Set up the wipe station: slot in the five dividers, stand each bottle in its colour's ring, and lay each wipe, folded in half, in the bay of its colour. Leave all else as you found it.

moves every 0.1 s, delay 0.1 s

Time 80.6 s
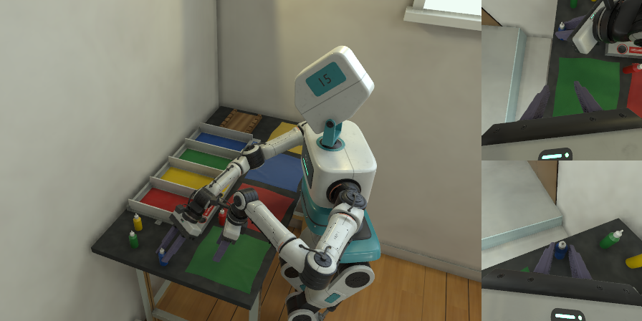C537 R433805503442570460443500582031e518755591 L486781490466594504514500599064e555729429

R500500500500500500496
hold
R500500500500500500496
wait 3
R500497500
R501492500
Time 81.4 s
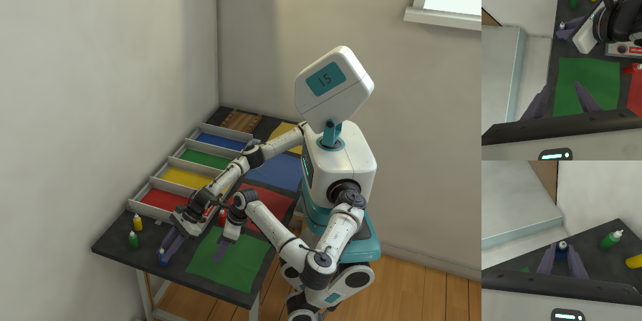C537 R433804503442571460443500582029e518755591 L486781490466594504514501599064e555729429

R502485501
R503479503
R505471504
R508467508
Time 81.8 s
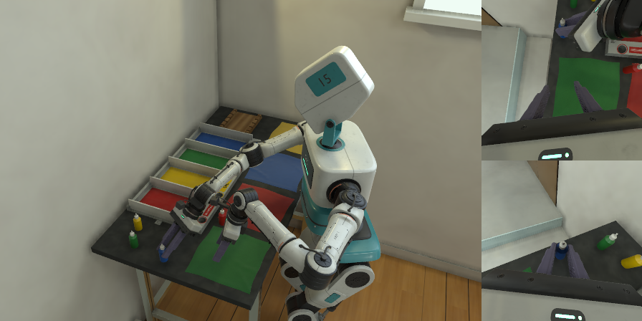C537 R434797504442570460443500582029e516752594 L486781490466594505514500599064e555729429

R512472520e490492531
R516480532e489496542
R519491539500501499500e493503547
R520498541e497506547
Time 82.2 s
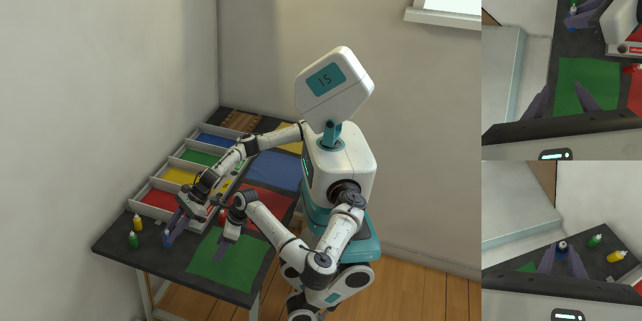C537 R442785517441570460444500583029e512751611 L486781490466594505515500599064e555729429

R520501542
R520502543500501499500
R519502543
R519502542
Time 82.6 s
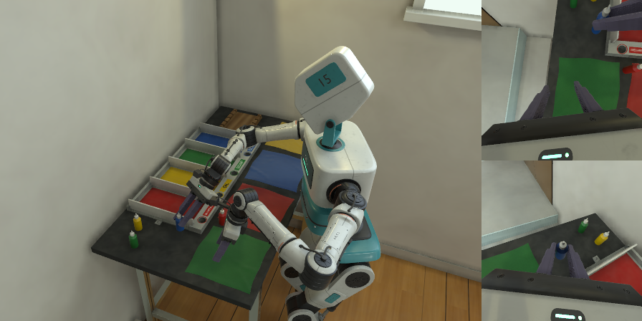C537 R450785533441570460445500583029e514754632 L486781490466594505515500599064e555729429

R520502542501501499500
R520501543e514500542
R520501543e517499542
R520501542500501499500e520500542
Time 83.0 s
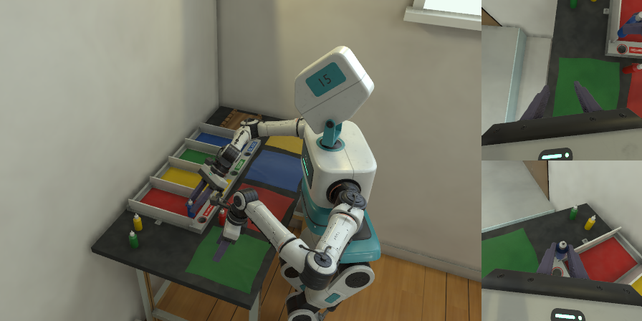C537 R458785552440570461445500584029e521755650 L486781490466594505515500599064e555729429

R519501542e522499539
R519502542e525497538
R520502542500501500500e529495539
R520501543500501500500
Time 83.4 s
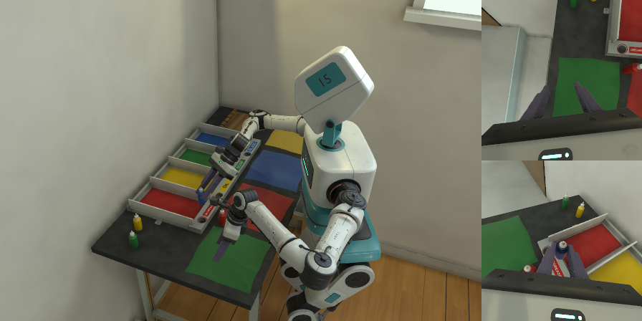C537 R469786573440570462447500585029e532754668 L486781490466594505515500599064e555729429

R520501543
R519500542
R519500542500501499500
R520501542
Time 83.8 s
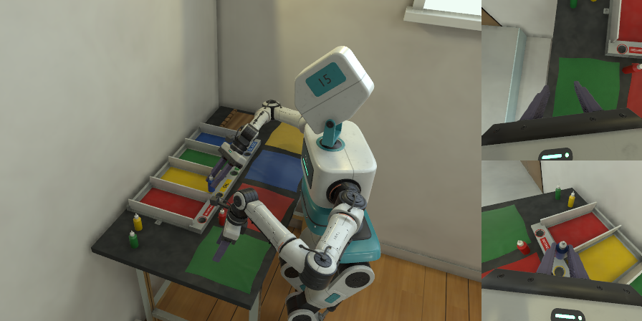C537 R478786591440570463448500585029e551750684 L486781490466594505515500599064e555729429

R520501542501501500500
R519500542
R519500541500501500500
R520500542
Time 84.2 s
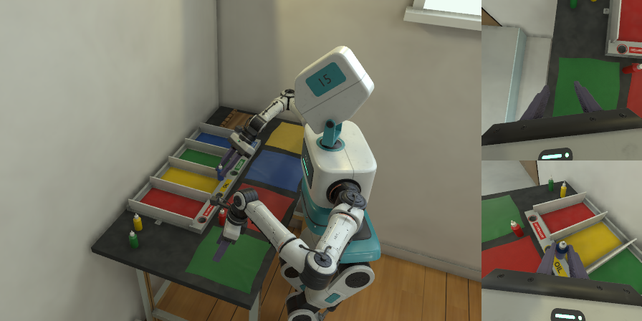C537 R485786608439570464449500586029e574740693 L486781490466594505515500599064e555729429

R520500542
R519501542500501499500
R519500542e552473495
R519500542e548478491
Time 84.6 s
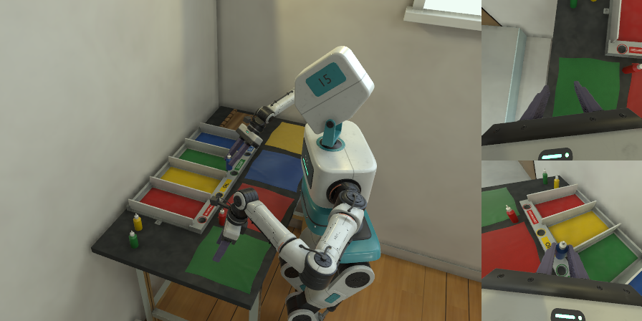C537 R496786628439571464450500586029e599726693 L486781490466594505514500599064e555729429

R519500542500501500500e544482488
R520500542e540488486
R520500542501501500500e536496486
R520500542e533504487
